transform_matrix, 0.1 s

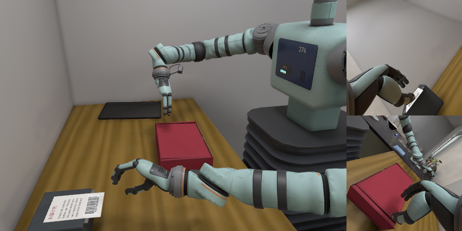R 486 -111 139, 0 1 -100, 7 100 1, 40, tips 13 13 105, 18 65 105, 4 66 105. L 644 243 114, 74 -24 -63, -58 25 -78, 24, tips 13 -21 104, 18 -58 105, 4 -58 105. Base. Camera 620 701 481, -18 -90 -40, -98 19 0
right matrix: -0.997 0.072 0.000 0.486 0.072 0.997 0.008 -0.111 0.000 0.008 -1.000 0.139; gripper: 0.040; thumb: 0.013 0.013 0.105; index: 0.018 0.065 0.105; middle: 0.004 0.066 0.105
left matrix: -0.344 -0.579 0.739 0.644 -0.938 0.251 -0.239 0.243 -0.047 -0.775 -0.630 0.114; gripper: 0.024; thumb: 0.013 -0.021 0.104; index: 0.018 -0.058 0.105; middle: 0.004 -0.058 0.105
base: 0.000 0.000 0.000

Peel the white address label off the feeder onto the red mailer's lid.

right matrix: -0.997 0.075 0.001 0.486 0.075 0.997 0.006 -0.111 -0.001 0.006 -1.000 0.139; thumb: 0.013 0.013 0.104
left matrix: -0.191 -0.580 0.792 0.658 -0.981 0.133 -0.139 0.252 -0.025 -0.804 -0.595 0.098; gripper: 0.025; index: 0.018 -0.058 0.106
